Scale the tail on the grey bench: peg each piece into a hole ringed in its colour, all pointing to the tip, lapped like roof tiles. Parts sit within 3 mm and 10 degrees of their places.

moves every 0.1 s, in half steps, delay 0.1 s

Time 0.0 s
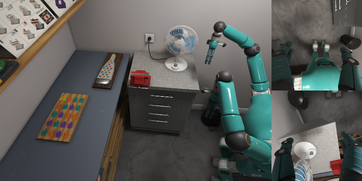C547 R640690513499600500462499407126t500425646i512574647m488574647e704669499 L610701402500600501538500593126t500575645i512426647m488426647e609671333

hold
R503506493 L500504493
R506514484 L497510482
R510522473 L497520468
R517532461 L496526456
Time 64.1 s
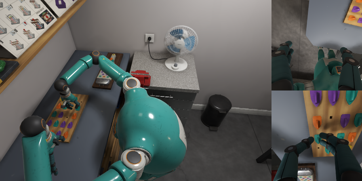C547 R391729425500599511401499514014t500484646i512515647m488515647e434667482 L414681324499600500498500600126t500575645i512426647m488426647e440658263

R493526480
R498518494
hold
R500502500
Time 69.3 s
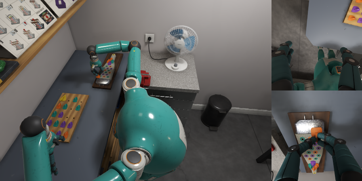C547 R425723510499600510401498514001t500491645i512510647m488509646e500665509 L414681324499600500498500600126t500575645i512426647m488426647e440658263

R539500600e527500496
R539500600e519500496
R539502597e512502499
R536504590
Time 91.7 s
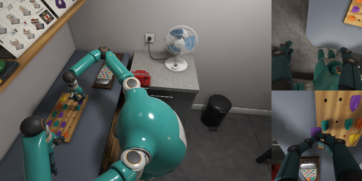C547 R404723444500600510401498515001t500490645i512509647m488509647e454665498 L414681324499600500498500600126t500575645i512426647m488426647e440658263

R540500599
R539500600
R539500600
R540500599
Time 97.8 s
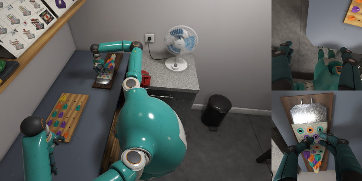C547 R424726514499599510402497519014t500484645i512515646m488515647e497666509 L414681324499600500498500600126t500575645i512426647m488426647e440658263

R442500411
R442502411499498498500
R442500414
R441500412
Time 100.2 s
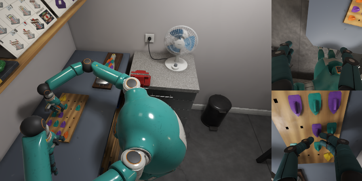C547 R366734425500600510401499516014t500484645i512515646m488515647e423672467 L414681324499600500498500600126t500575645i512426647m488426647e440658263

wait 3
R499512498
R498522497
R498528497500498500500
R499526498
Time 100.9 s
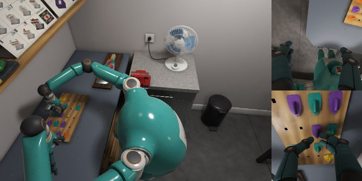C547 R366736425501600510401499515014t500484645i512515646m488515647e422673467 L414681324499600500498500600126t500575645i512426647m488426647e440658263

R500520500
R500512500
hold
R500502500
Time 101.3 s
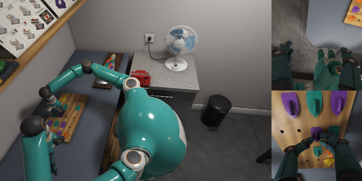C547 R365741425500600510401499515014t500484645i512515646m488515647e422675467 L414681324499600500498500600126t500575645i512426647m488426647e440658263

Rt500504500i500497500m500495499
Rt500505500i500496500m500494499
Rm500495500
Rt500505500i500496500m500496500
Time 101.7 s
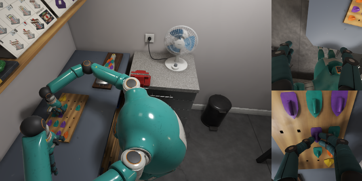C547 R365741425500600510401499515008t500487645i512513646m488511646e422675467 L414681324499600500498500600126t500575645i512426647m488426647e440658263

Rt500505500i500496500m500496500
Rt500502500i500496500m500495500
Ri500499500m500499499
Rt500505497i500497498m500497498
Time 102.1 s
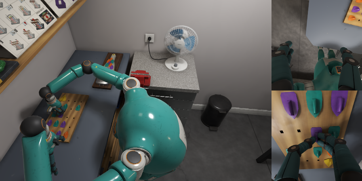C547 R365741425500600510401499515002t500490646i512510647m488508647e422675467 L414681324499600500498500600126t500575645i512426647m488426647e440658263

Rt500506497m500497498
Rt500506497i500496498m500495498
hold
Ri500496499
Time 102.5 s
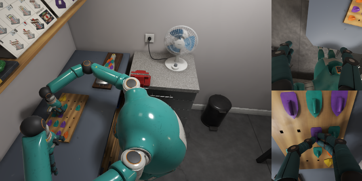C547 R365741425500600510401499515001t500491645i512510646m488508646e422675467 L414681324499600500498500600126t500575645i512426647m488426647e440658263

Rt500505498
hold
R500492500
R500480500
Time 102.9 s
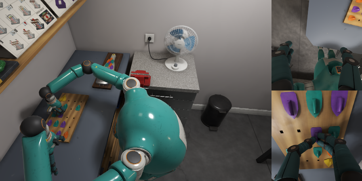C547 R365740425500600510401499515001t500491645i512510646m488508646e422675467 L414681324499600500498500600126t500575645i512426647m488426647e440658263

R501464502
R506452508
R515442528
R527442549
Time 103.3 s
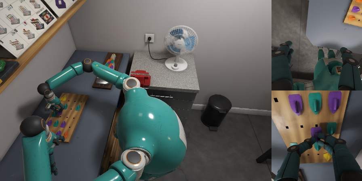C547 R367730428500600510401499515001t500491645i512510646m488508646e424671470 L414681324499600500498500600126t500575645i512426647m488426647e440658263

R541452569e547468560
R549468583502502499500
R553484590
R554494591
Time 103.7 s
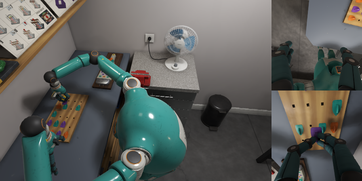C547 R377723445500599510401499515001t500491645i512510646m488508646e436666484 L414681324499600500498500600126t500575645i512426647m488426647e440658263

R554498594
R554500594
R556502593
R554500591
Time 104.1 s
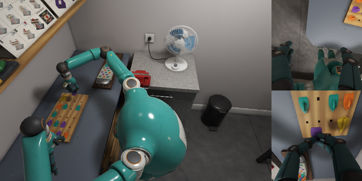C547 R389723466500599510401499515001t500491645i512510646m488508646e453666498 L414681324499600500498500600126t500575645i512426647m488426647e440658263

R554500591500502500500
R553500592
R553500592
R556500593
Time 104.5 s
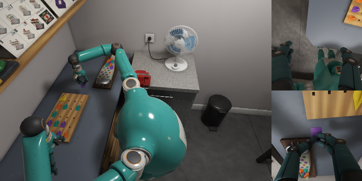C547 R400723484500600510401498516001t500491645i512510646m488508646e467666505 L414681324499600500498500600126t500575645i512426647m488426647e440658263

R556500593
R556500593
R553500592
R553500592e559504505
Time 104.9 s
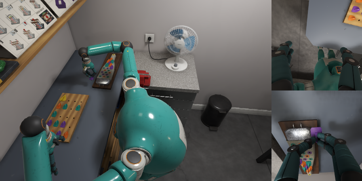C547 R414723507500600510401498516001t500491645i512510646m488508646e488665509 L414681324499600500498500600126t500575645i512426647m488426647e440658263

R554500591499502498500e556506502
R556500593e549504500
R554500594e543502499
R552502591
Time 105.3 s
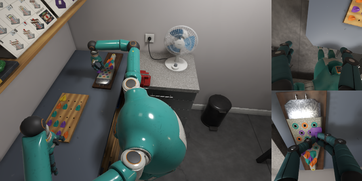C547 R424723525500600509401499517001t500491645i512510646m488508646e497666509 L414681324499600500498500600126t500575645i512426647m488426647e440658263

R549504583
R545508574
R535510561
R527514545
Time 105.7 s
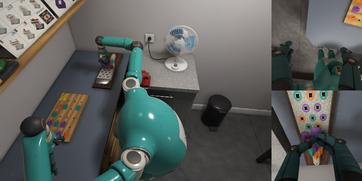C547 R435724543500600509401499517001t500491645i512510646m488508646e503666509 L414681324499600500498500600126t500575645i512426647m488426647e440658263

R514514527
R506512513
hold
hold
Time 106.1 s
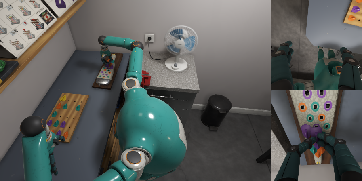C547 R437727548500600509401498517001t500491645i512510646m488508646e504666509 L414681324499600500498500600126t500575645i512426647m488426647e440658263

hold
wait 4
R500508500501500502500
R499516498
R500520500
